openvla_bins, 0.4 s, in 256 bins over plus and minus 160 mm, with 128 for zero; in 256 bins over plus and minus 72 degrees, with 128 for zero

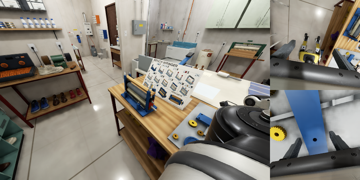R 498 224 481, 0 83 56, 77 -35 53, 82. L -245 -133 127, 0 82 57, 77 -36 53, 110. Base. Head -40 34. Camera 493, 0 -83 -56

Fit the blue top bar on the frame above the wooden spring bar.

128 129 129 128 128 128 190 128 128 128 128 128 128 255 128 128 128 128 128
